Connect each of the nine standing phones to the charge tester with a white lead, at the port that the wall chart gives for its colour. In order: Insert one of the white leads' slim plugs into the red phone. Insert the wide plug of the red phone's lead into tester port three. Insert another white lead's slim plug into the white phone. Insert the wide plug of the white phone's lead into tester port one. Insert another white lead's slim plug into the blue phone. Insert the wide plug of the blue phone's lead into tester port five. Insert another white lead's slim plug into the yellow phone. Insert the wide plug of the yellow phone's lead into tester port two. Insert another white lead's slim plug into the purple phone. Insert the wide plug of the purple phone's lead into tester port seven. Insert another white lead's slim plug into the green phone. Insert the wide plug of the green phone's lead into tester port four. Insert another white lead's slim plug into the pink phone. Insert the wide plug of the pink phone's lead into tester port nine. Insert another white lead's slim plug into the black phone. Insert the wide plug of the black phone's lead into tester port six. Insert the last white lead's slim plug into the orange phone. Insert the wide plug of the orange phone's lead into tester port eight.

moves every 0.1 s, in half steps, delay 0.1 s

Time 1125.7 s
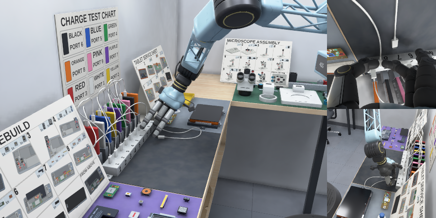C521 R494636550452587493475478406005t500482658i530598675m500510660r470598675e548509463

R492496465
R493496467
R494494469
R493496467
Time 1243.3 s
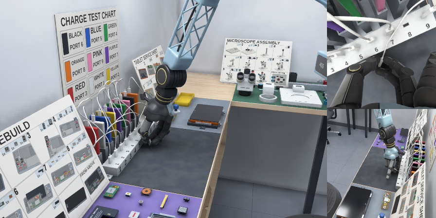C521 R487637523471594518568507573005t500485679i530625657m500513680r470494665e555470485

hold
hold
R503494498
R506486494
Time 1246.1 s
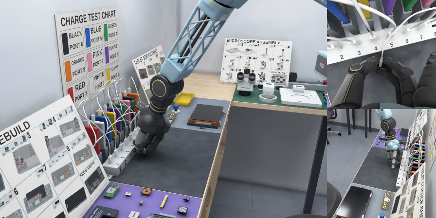C521 R483636503469592526554494584003t500485680i530625657m500512679r470494665e562480449

hold
hold
Rt500489500m500508500
Rt500491498m500507499
Rt500491497
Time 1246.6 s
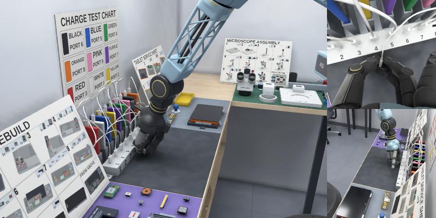C521 R483636503469592526554494584005t500484680i530625657m500513679r470494665e562480449

Rt500491497m500508500
Rm500505500
Rt500496499m500503500
Rt500499499
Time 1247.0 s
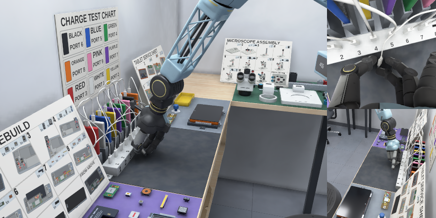C521 R483636503469592526554494584025t500474677i530625657m500522678r470494665e562480449

hold
Rt500501499
hold
hold
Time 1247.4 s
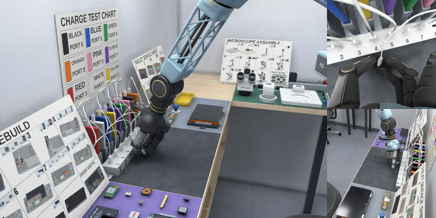C521 R483636503469592526554494584026t500473676i530625657m500522678r470494665e562480449

R503492498
R507484496497500499500
R504482495494504497500
R502486499488508495500
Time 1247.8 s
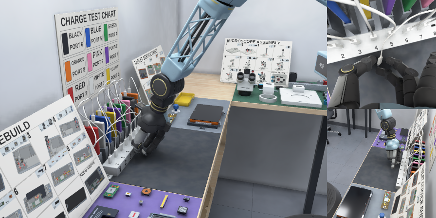C521 R483635502470592525554495584026t500473676i530625657m500522678r470494665e563478450

R499490498484512493500
R498490501484512493500
R500490500484512493500
R500490500485510494500
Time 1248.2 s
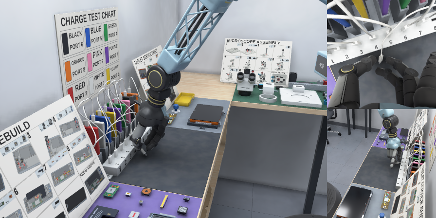C521 R483632502475595518560500580026t500473676i530625657m500522678r470494665e562476453

R500494500489506497500
R500498500
hold
hold
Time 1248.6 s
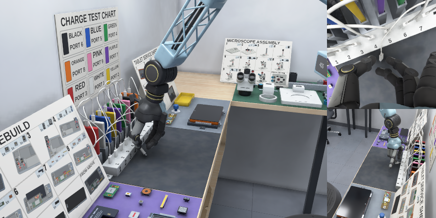C521 R484631502478597512564505576026t500473676i530625657m500522678r470494665e561474457

hold
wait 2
Rt500503500m500498500r500582517
Rt500503499m500495498r500630492
Rt500507498i500497503m500488496r500614488
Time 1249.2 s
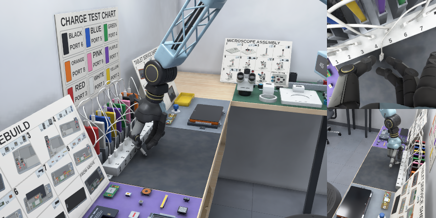C521 R484631501479597512564505577025t500474676i530625657m500522678r470505673e561474457

Rt500502500i500500499m500499500r500567471
Rt500503499i500499500m500497499r500521486
Rt500499501i500502498m500506502r500509493
hold
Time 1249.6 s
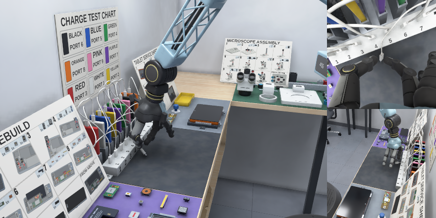C521 R484631501479597512564504577015t500478675i530623658m500516677r470621659e561474457

hold
hold
hold
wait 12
R500508500511502503500
